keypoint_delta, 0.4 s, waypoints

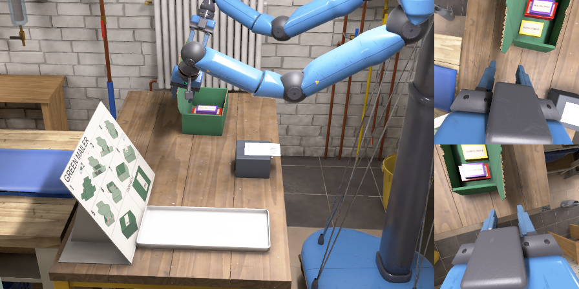R -85 801 2124, -29 85 -44, -96 -27 11, 45. L -115 803 1689, -20 85 49, 97 24 -3, 45. Base. Camera 1008, 0 51 86, 100 0 0

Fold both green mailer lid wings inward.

R500500500500500501500500501 L482497502503502495504500504 B500500500
